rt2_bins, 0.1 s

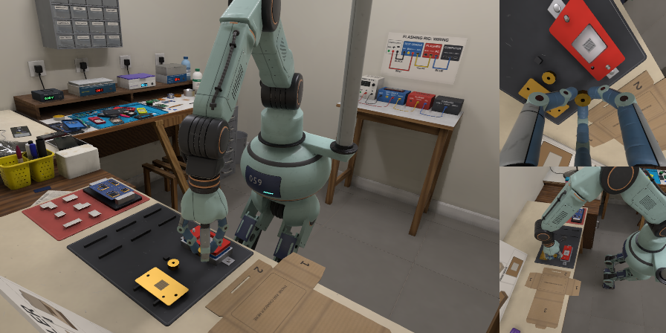R 508 162 59, 0 0 -100, -28 96 0, 20, tips 0 -18 146, 16 9 146, -16 9 146. Base. Camera 929 559 514, -75 -52 -41, -59 80 6

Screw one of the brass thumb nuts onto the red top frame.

0 126 128 128 128 129 142 245 128 128 128 128 128 128 128 128 128 128 128 128
